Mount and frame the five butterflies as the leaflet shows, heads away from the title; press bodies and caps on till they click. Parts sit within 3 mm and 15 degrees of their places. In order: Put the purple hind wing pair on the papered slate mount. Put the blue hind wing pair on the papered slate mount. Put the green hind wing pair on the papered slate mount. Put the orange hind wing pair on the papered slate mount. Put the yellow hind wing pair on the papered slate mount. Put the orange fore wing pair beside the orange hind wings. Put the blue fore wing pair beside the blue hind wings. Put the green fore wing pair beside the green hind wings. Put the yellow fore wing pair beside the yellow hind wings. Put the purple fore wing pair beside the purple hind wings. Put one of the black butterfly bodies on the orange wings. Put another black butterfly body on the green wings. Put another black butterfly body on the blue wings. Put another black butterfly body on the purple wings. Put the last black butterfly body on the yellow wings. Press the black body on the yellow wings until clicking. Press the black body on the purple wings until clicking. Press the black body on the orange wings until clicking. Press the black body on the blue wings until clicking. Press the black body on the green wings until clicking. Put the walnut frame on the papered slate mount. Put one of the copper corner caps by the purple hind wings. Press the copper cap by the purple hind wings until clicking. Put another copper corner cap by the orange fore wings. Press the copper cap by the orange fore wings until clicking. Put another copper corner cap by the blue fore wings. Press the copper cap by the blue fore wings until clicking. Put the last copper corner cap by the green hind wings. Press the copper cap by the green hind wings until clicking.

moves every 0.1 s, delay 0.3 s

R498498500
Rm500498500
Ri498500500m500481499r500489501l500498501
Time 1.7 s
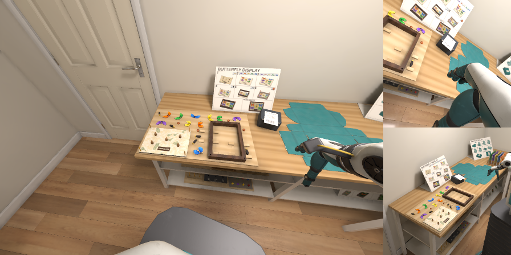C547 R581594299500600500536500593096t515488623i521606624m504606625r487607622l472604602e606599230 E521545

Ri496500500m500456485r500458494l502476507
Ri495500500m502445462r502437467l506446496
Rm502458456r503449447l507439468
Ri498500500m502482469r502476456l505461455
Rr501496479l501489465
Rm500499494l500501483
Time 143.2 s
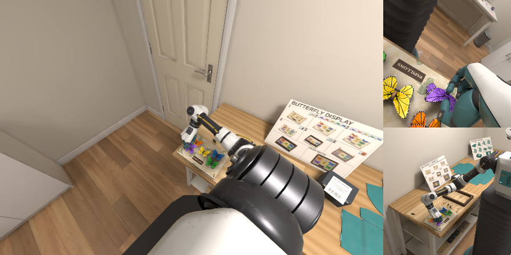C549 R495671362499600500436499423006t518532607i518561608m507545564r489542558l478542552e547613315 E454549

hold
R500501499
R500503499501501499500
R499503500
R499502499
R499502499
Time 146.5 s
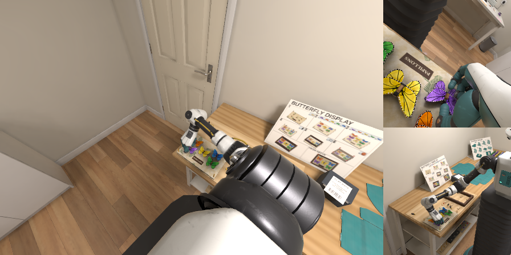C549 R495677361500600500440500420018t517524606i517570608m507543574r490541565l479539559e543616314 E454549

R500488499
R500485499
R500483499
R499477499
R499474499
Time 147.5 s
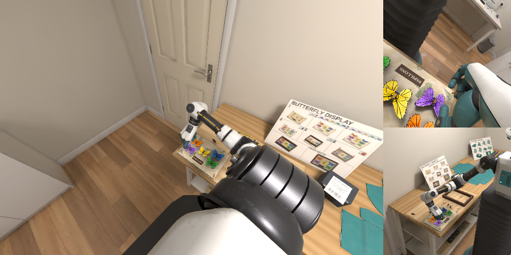C549 R495664361500600500440500420021t517522606i517572608m507543574r490540566l478539559e550611316 E454549

Rt500500501i499501502
Rt500495509i498508510
Rt501484516i498520516
Rt501473516i499527514
Rt498472508i501521506
Rt499483501i501510500
Rt498492499i501505499
Rt499497499i500505498
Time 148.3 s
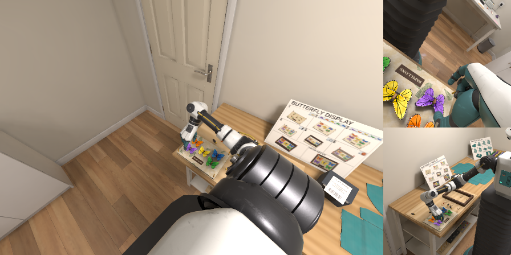C549 R495664361500600500440500420047t518507622i514593625m507543574r490540566l478539559e550611316 E454549

hold
hold
hold
hold
hold
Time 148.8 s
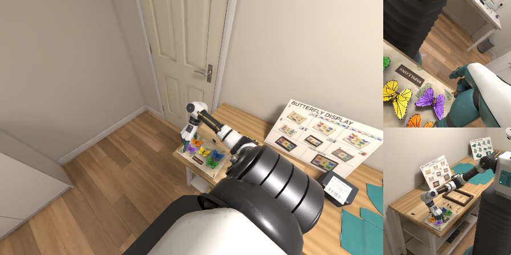C549 R495664361500600500440500420071t515488623i516605624m507543574r490540566l478539559e550611316 E454549

hold
R499497499t500515501i500483502
R499496499t500517501i500481502
Rt500515501i500484501
R500497499t500513500i500487500
Rt499515500i499487500
Rt500514500i500488500
Rt500511500i500488500
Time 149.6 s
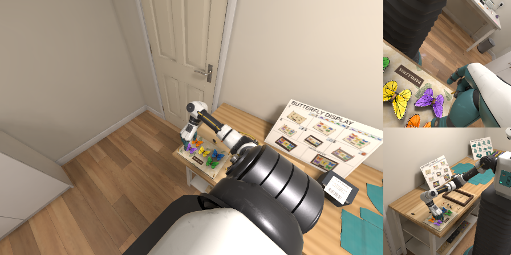C549 R495663361500600500440500420047t516504624i515588625m507543574r490540566l478539559e550611317 E454549

Rt500509500i500489500
Rt500508500i500495500
Rt500502500i500496500
Rt500503500 B499500498
Rt500503499i500496499 B495499488
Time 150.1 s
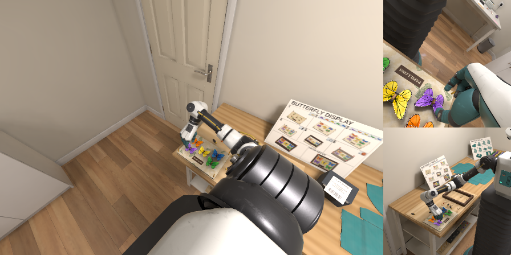C549 R495663361500600500440500420020t515522624i515570625m507543574r490540566l478539559e550611317 E454549

Rt501512497i502488497m500500498r500500498l500501498 B487498471
R502498498500500501500t500504499i500496499m499500500r500500499l501500500 B479497455
Rt501508498i501492498m500500498r500500498l501500498 B474497446
Rt499495502i498507502m500500502r500500501l500500501 B474497445
Ri499506502l500500501 B479497455
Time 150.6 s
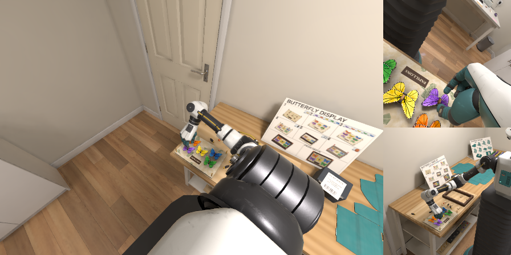C549 R496663360500600500440500420009t515529624i516562624m507543573r490540566l478539559e552611315 E454549

B487498471
hold
Ri500501500
hold
hold
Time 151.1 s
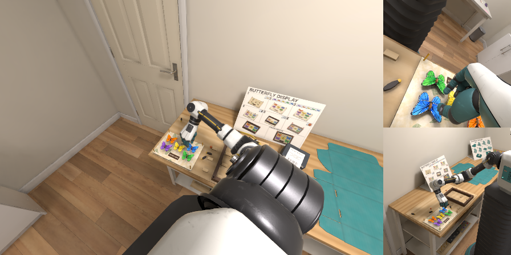C549 R494663361499600500440499420010t515529624i515564626m506543575r490540566l479539559e548611318 E454549

hold
hold
hold
hold
hold
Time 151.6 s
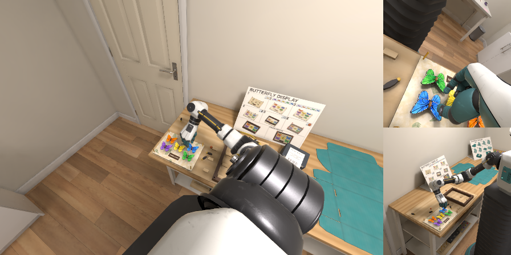C549 R495663361499600500440499420011t515528625i515565626m506543575r490540566l479539559e551611316 E454549

R508500498500498500500
R519500496500495500500
R533501493500492499500
R541501491500489500500
R544500490500488500500
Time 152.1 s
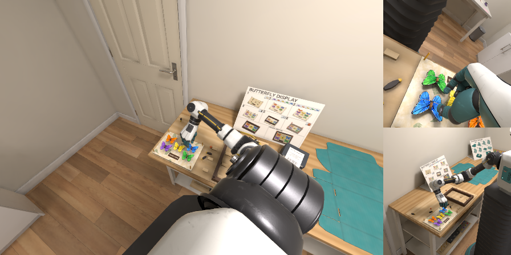C549 R496663361499600500441499420011t515528625i515565626m506543575r490540566l479539559e552610317 E454549

R543499491500488500500
R536499492500490499500
R527498494500492499500
R515498497
hold
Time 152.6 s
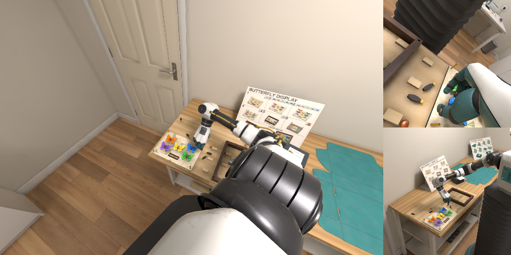C549 R516664357499600500456500410011t515528625i515565626m506543575r490540566l479539559e567600317 E454549

R500499499
hold
hold
R500501499500501500500
R501505499500502500500
R501513499500502500500
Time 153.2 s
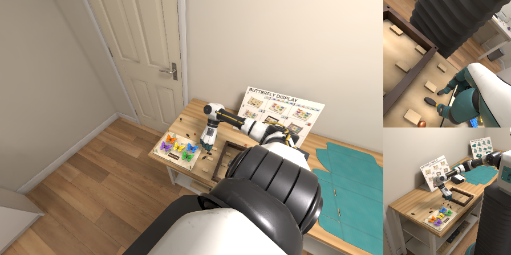C549 R524664355500600500463500407011t515528625i515565626m506543575r490540566l479539559e572595317 E454549

R500520499
R499521499
R499518499
R499514499
R499511499
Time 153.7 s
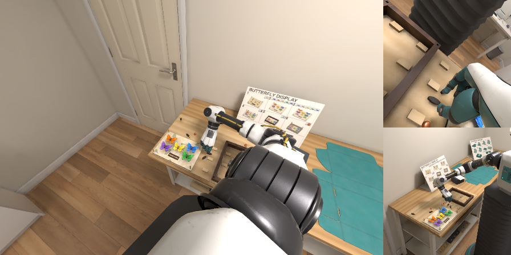C549 R524670355500600500461500408011t515528625i515565626m506543575r490540566l479539559e570599315 E454549

R499507499
R499504499
hold
hold
Rt500506500i500495500
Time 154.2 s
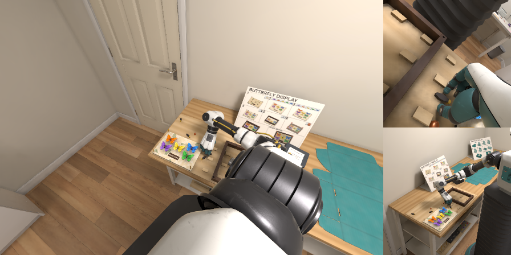C549 R524677355500600500461500408011t515528625i515565626m506543575r490540566l479539559e565605313 E454549

hold
R500500500t500507500i500494500
Rt501506500i501493500
Rt500505499i501492499
Rt500506500i501490499
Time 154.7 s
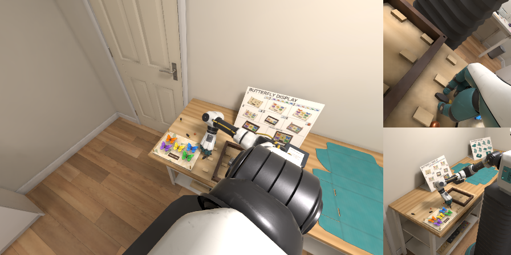C549 R524678355500600500461500408006t515533625i515563626m506543575r490540566l479539559e565606313 E454549

Rt500505500i502489499
Rt500503499i501491497m500500499
Rt501507497i502487495m500500497r500500498l500500498
Rt501508496i502486495r500500497l501500497
Rt501511496i502487496m500500497
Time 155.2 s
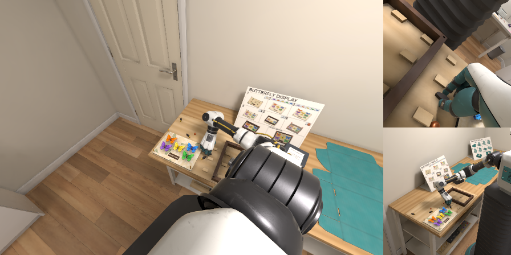C549 R524678356500600499461499408000t515537625i515561628m506543575r490540566l479539559e565606313 E454549

Rm500500497r500500497l501501497
Rt501510497m500500497r500500497
Ri502487496m500500497l500500498
Rm500500497r500500497l500500498
hold
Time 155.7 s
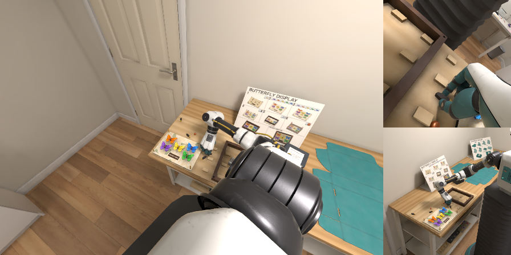C549 R524678356500600500461499408000t515537624i515559627m507544570r490540562l479540556e565606313 E454549

R500499500m500500497r500501497l500501498
R500496500
R499491500m500500497r500501498l500501498
R499486499
R499483499
R499481499t502510497m500501498r500501499l500501499
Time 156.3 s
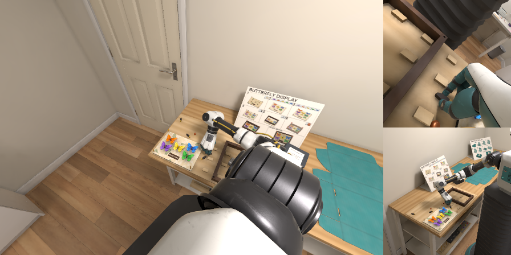C549 R524677356500600500461500408000t515537624i516559626m507544566r490541558l478540552e565605313 E454549

R500479499
R500479499
R493480502500504500500r499502499
R482483506500510499500
R469485511500518499500
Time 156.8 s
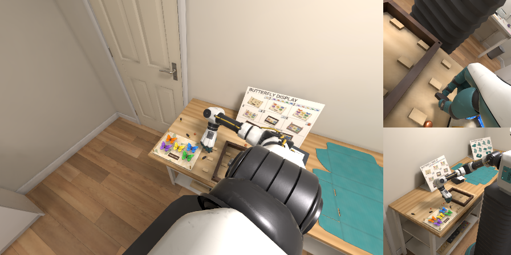C549 R524669355500600500461500408000t515537625i516558626m507545563r490542556l478542551e570599315 E454549

R460488515500524499500
R455490517501527499500
R454492517501528499500
R455494516501529500500
R457496515501529500500
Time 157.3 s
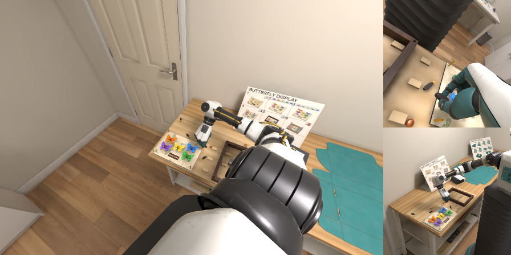C549 R514662360501600500441501419000t516537625i516558626m507545562r489543555l478542550e568598318 E454549

R459498515501528500500
R460499515501528500500
R462500514501528501500
R463500513501528501500
R465502513501528501500
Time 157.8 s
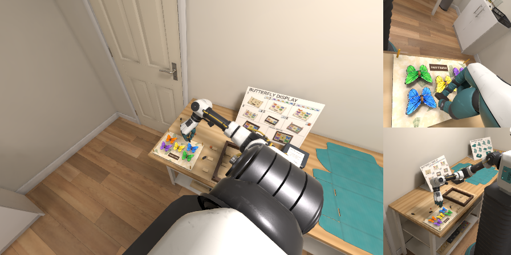C549 R491659368503600499409502458000t516537625i516558626m507545562r489543555l478542550e556607317 E454549

R467504512501529501500
R471508511501529501500
R475512509501529500500
R481515506501525500500
R487515503501521500500
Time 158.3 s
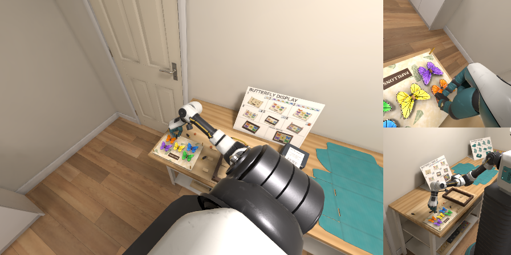C549 R473661376501600498400501507000t516537625i516558626m507545562r489543555l478542550e542617312 E454549

R494512501501514499500
hold
hold
R500499499501500500500
hold
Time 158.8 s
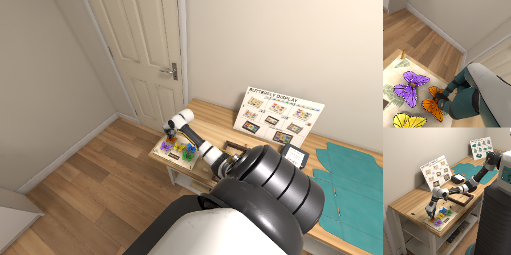C549 R464668379500600498411501546000t516537625i516558626m507545562r489543555l478542550e531624305 E454549

hold
R500500499503498500500
R500502498504497500500
R500503498503497500500
R500502499
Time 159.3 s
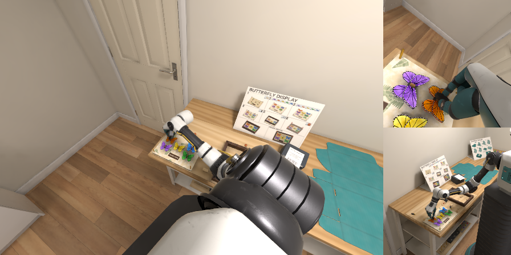C549 R464668379500600499412500547000t516537625i516558626m507545562r489543555l478542550e530624304 E454549

R500502499
R500502499
Rt501511497i502489497
hold
hold
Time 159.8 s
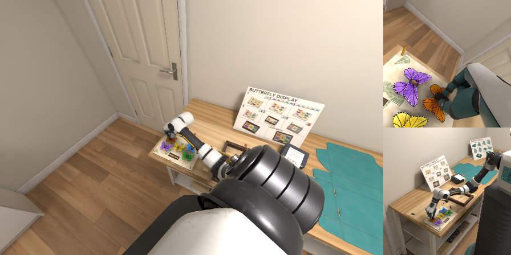C549 R464670380500600503410498544000t516537625i516558626m507545562r489543555l478542550e530625303 E454549

hold
Rt500508497i501491497
Rt500503499i500497499
Rt500499500i500501500
Rt500497500i500503500
